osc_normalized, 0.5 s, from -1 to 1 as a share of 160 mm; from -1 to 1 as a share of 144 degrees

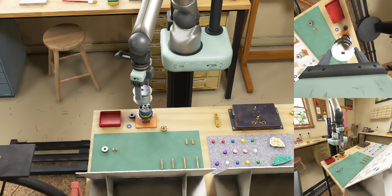R 431 -200 194, 0 0 -100, -95 32 0, 73. Base. Camera 1534 -172 1266, -70 -1 -71, 2 100 -3

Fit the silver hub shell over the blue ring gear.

[-0.057, 0.042, -0.038, -0.001, -0.001, -0.004, -0.22, 0.000, 0.000, 0.000]
